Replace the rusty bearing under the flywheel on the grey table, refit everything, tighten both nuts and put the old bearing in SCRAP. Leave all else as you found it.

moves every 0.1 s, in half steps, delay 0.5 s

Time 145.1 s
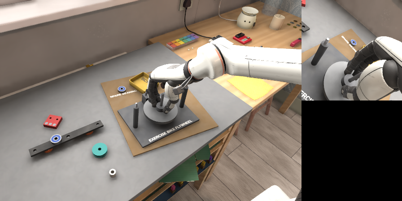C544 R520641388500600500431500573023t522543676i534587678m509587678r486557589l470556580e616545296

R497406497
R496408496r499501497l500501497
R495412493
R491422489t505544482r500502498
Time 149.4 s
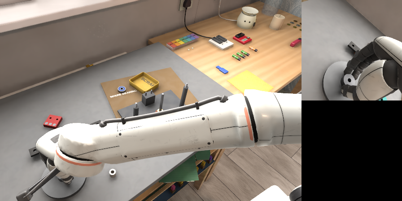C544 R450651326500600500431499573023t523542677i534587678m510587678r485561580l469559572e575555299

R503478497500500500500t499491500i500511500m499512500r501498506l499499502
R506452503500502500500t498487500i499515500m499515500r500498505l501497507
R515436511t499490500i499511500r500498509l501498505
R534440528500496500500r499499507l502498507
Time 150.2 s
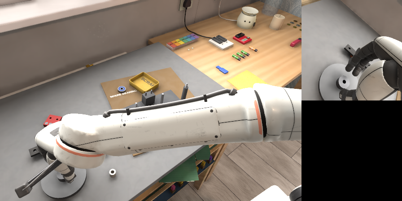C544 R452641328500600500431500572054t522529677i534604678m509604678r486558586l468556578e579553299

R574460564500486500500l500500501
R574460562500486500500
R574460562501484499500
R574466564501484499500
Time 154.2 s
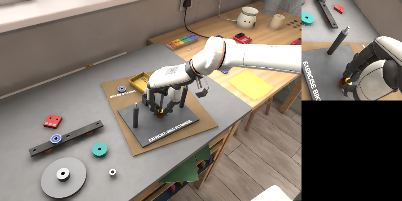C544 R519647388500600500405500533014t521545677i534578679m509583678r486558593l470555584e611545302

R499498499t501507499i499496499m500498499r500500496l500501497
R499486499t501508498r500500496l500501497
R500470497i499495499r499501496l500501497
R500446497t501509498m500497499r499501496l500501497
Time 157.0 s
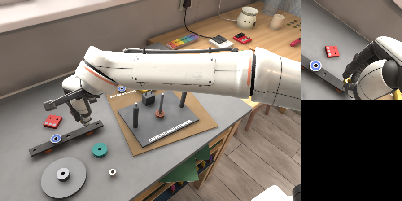C544 R454639364501600500444501583008t521549676i534578679m509579677r485560580l469559572e574556309

Rt503509497i499494497m500498499
Rt503510497i498493497
Rt502512497m500497499
Rt502510497i499494498m500498499
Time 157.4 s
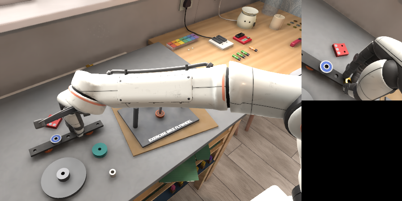C544 R452648363500600500445500584008t521549677i534577679m509579677r485560580l469559572e571558309

R501506496t501503499i500498499m500499500
R501504496t500499500i500501500m500501500
R501504496501498499500t500498500
Rt500498500i500502500m500502500
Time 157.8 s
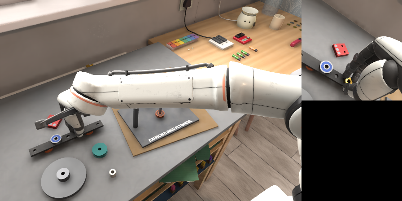C544 R452648363499600500445500584009t521548676i534578678m509579676r486561579l469559572e571558309

R501504499500498500500t500498500i500503500m500503500
R501500499499498499500t500495500i500508500m500507500r500499502l500499502
R500488497t500495500i501513500m500508501
R501472499t500497500i500511500r500497509l501497507
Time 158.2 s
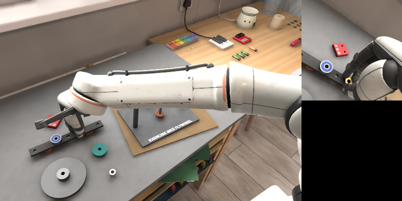C544 R452648363500600500445500584011t521546676i534579678m509580676r486561579l469559572e571557309

R511450502t501501500i499505500m500504501r500498506l501499504
R529436507500496500500i499500500l501498508
R553436516500486500500r500500503l501499506
R575444525500476500500
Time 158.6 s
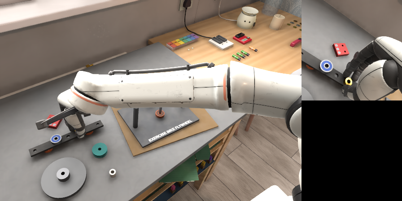C544 R452647363500600500444500583023t521542676i534586678m509586677r486560581l468559573e571557309

R586448530500474500500r500500503
R589448530500474500500r500500503l501500502
R591452531501474499500r500500503
R591456531500474497500r500500503
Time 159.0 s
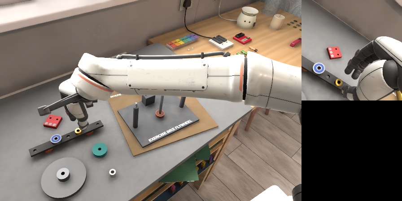C544 R458635365500600500440500580026t522543676i534591678m509590678r486558588l469556582e579553308

R594466534500472497500r500499502
R596478534499472499500
R599488534499474499500
R598496535500474497500
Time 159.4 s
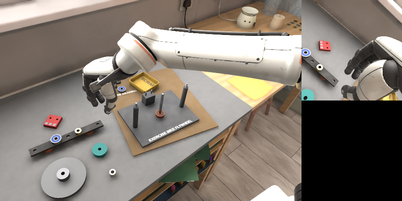C544 R478623372499600501425499567026t522543676i534590678m509590678r486558592l470555585e598547305

R594500534500474497500
R586502530499478499500
R563502520500484497500
R539502511500490497500
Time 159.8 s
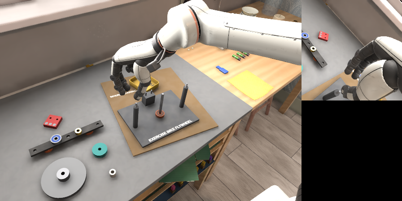C544 R499617380499600500413499550026t522543676i534590678m509590678r486557594l470555585e611545300

R516504504
hold
hold
hold
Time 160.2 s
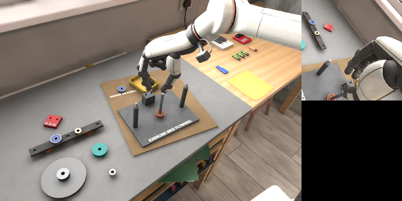C544 R517617387499600501406499535026t522543676i534590678m509590678r486557594l470555585e615545297

R500512497t500496500i500503500m500504500
R500526497t500493500i500507500m500507500
R500550497i500506500
R500570497
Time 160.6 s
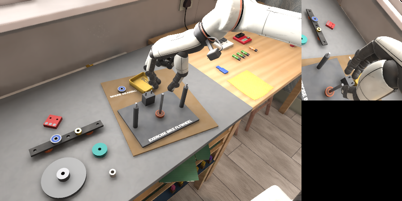C544 R519617388500600500406500533026t522543676i534590678m509590678r486557594l470555585e615545297

R500588497
R500594497
R500590497
R500578497
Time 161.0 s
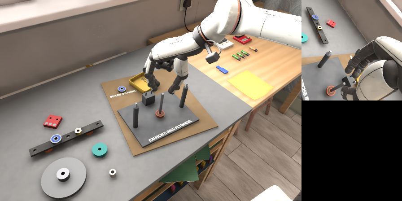C544 R520623388500600500406500533038t521537676i534596678m509596678r486557594l470555585e614545297

R500556497
R500534497
R498514496
hold
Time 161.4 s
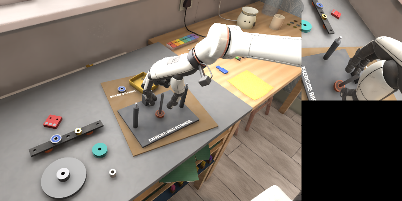C544 R520642388500600500406500533040t521536676i534597678m509597678r486557594l470555585e611545301

hold
R500500497
Rt500503500i500498500m500498500
Rt500505500i500496500m500496500
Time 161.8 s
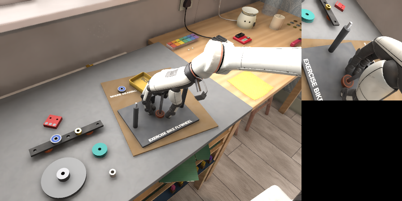C544 R520650388500600500406500533040t521536676i534597678m509597678r486557594l470555585e610546303

R497500497500498500500i500496500m500496500
Rt500504500i500496500m500496500
Rt500504500i500496500m500496500
R500502497t500499500i500496500m500496500
Ri500496500m500496500
Ri500499500m500496500
